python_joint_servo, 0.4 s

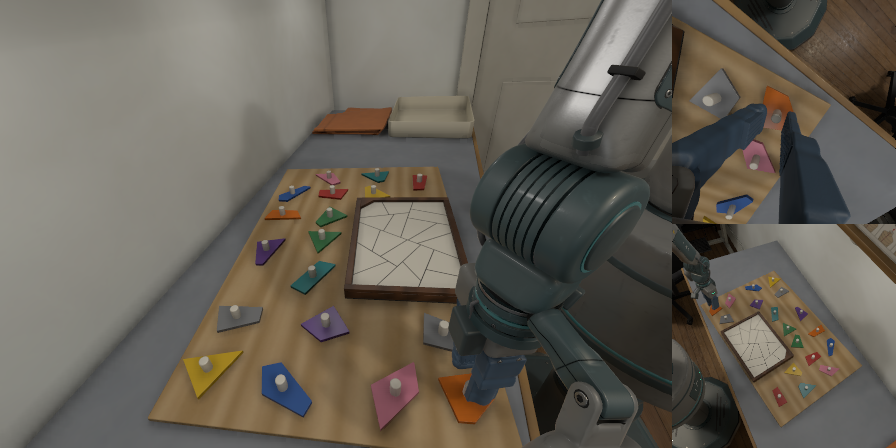R joints -64 33 126 -1 21 24, 218 384 52, 0 0 -100, -65 76 0, 23. Torso joints 174. Base. Camera 222 606 428, 52 -62 -59, -80 -59 -8
arm.servo_j([-1.117, 0.581, 2.200, -0.014, 0.358, 0.426])
arm.gripper.move(0.023)
torso.move(0.174)
base.move(0.000, 0.000, 0.000)

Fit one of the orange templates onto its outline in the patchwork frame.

arm.servo_j([-1.116, 0.637, 2.204, -0.033, 0.296, 0.443])
